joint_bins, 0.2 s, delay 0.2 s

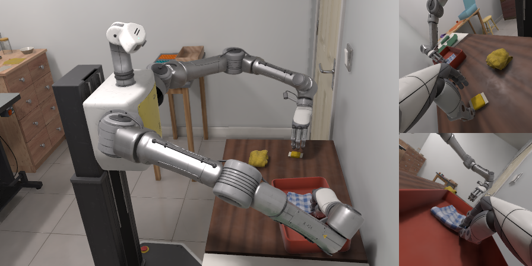R joints 78 37 -123 50 22 72 50, 689 -107 807, -10 49 -87, -18 85 50, 0, tips 17 39 135, 24 52 135, 6 52 136, -11 51 132. L joints 70 62 -71 83 126 -69 -75, 651 274 852, 0 -2 -100, 18 98 -2, 59, tips 12 -14 134, 25 -88 136, 7 -88 135, -11 -88 131. Torso joints 651. Base. Camera 526 -1167 1681, -17 86 -47, 99 15 -8

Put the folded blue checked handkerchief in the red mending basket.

128 128 128 128 128 128 128 54 127 119 129 128 138 129 128 135 128 128 131 127 123 125 127 128 123 134 128 144 128 128 128 128 128 128 128 128 128 128 128 128 128 128 128 128
